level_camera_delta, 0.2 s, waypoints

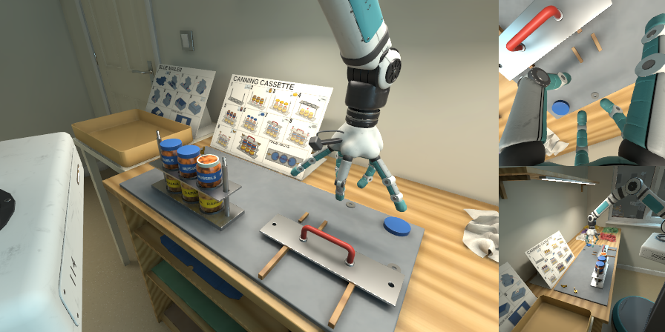R 218 319 482, -1 100 0, 58 1 82, 67, tips 0 -41 147, 113 -36 129, 24 34 147, -24 34 147, -112 -37 129. Base. Camera 1252, 0 48 88, 100 1 0

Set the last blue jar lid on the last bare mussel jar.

R605543476500501499501t500500500i499501500m500500500r499500500l500500500 B500500500
